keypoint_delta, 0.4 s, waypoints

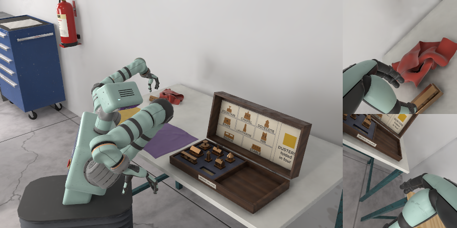R -124 768 1021, 0 100 0, 99 0 13, 81, tips 13 -10 103, 18 89 104, 3 90 105. L -130 869 2164, 0 100 0, -63 0 -78, 41, tips 12 -12 105, 17 -66 106, 3 -66 105. Base. Camera 953, -1 43 90, 100 3 0

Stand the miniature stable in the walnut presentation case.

R500500500500500500500500500 L505521498504500505496500494t500497500i500503500m500502500 B500500500
